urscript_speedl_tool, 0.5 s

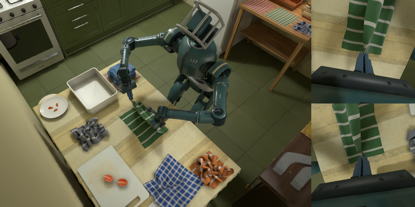R -163 1271 942, 17 94 -30, -79 -5 -61, 2. L 13 1274 721, -15 98 13, 78 4 63, 3. Base. Camera 2180, 1 82 58, 100 -1 0

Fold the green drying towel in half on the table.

speedl(in_tool([-0.035, 0.089, 0.111, -0.04, 0.00, 0.02]), a=5) # right
rq_move(248) # right
speedl(in_tool([-0.025, -0.088, 0.114, 0.03, -0.01, 0.01]), a=5) # left
rq_move(248) # left
set_base([0.000, 0.000, 0.000])
